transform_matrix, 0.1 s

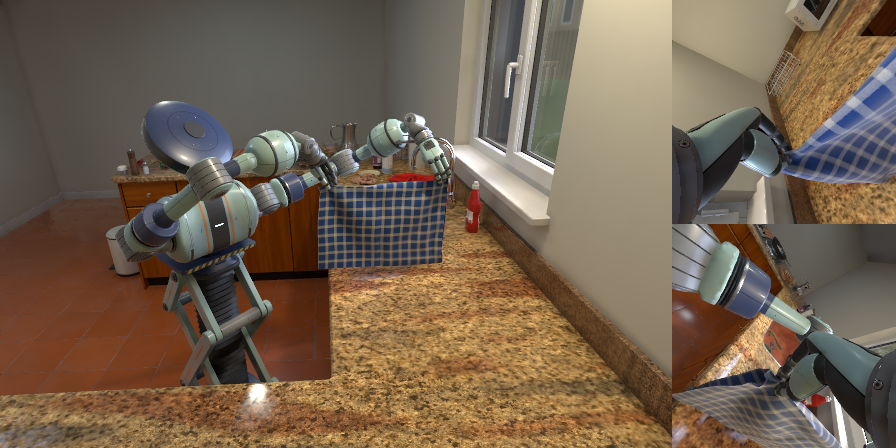R 282 337 334, 27 33 -90, -69 72 6, 0, tips 15 36 126, 22 51 126, 3 50 127, -12 47 121. L 558 601 345, 34 26 -90, -71 70 -7, 0, tips 17 -46 122, 21 -59 126, 5 -55 125, -13 -51 122. Camera 1242 -621 771, -64 66 -39, 73 68 -3
right matrix: -0.674 -0.688 0.269 0.282 -0.605 0.723 0.333 0.337 -0.424 0.061 -0.904 0.334; gripper: 0.000; thumb: 0.015 0.036 0.126; index: 0.022 0.051 0.126; middle: 0.003 0.050 0.127; ring: -0.012 0.047 0.121
left matrix: -0.612 -0.713 0.343 0.558 -0.667 0.698 0.261 0.601 -0.425 -0.069 -0.903 0.345; gripper: 0.000; thumb: 0.017 -0.046 0.122; index: 0.021 -0.059 0.126; middle: 0.005 -0.055 0.125; ring: -0.013 -0.051 0.122

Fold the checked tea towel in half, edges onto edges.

right matrix: -0.674 -0.688 0.269 0.281 -0.605 0.723 0.333 0.337 -0.424 0.061 -0.904 0.334; thumb: 0.017 0.057 0.118; index: 0.020 0.039 0.121; middle: 0.004 0.042 0.123
left matrix: -0.612 -0.713 0.343 0.558 -0.667 0.698 0.261 0.601 -0.425 -0.069 -0.902 0.345; thumb: 0.016 -0.052 0.119; index: 0.021 -0.049 0.122; middle: 0.005 -0.052 0.123
